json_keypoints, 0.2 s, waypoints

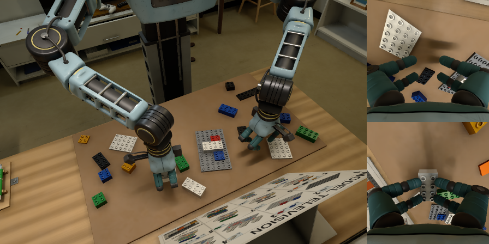R 532 -237 59, 1 0 -100, -98 19 -1, 20, tips 19 -18 109, 19 18 109, -19 18 110, -19 -18 109. L 540 74 48, -1 0 -100, 18 -98 0, 35, tips 19 26 110, 19 -26 110, -19 -26 110, -19 26 110. Base. Camera 879 -294 682, -62 22 -75, 39 92 -5
{"right": {"points": [531.3, -237.0, 179.4, 551.7, -241.0, 59.6, 512.7, -233.6, 59.3], "thumb": [18.5, -17.5, 109.2], "index": [18.6, 18.4, 109.4], "middle": [-18.6, 18.3, 109.6], "ring": [-18.6, -17.6, 109.4]}, "left": {"points": [540.7, 73.4, 167.6, 544.8, 46.4, 47.5, 535.1, 100.7, 47.6], "thumb": [18.6, 25.9, 110.2], "index": [18.6, -25.5, 109.9], "middle": [-18.6, -25.6, 110.3], "ring": [-18.6, 25.6, 110.3]}, "base": [0.0, 0.0, 0.000]}

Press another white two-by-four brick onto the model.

{"right": {"points": [487.9, -164.9, 186.7, 499.6, -167.9, 66.6, 475.6, -162.3, 66.7], "thumb": [18.5, -9.6, 104.2], "index": [18.6, 4.4, 100.4], "middle": [-18.6, 4.3, 100.6], "ring": [-18.6, -4.6, 100.4]}, "left": {"points": [560.7, 124.8, 164.8, 554.2, 98.2, 44.8, 567.5, 152.1, 44.9], "thumb": [18.5, 26.1, 110.3], "index": [18.6, -25.6, 109.8], "middle": [-18.6, -25.6, 110.2], "ring": [-18.6, 25.9, 110.4]}}
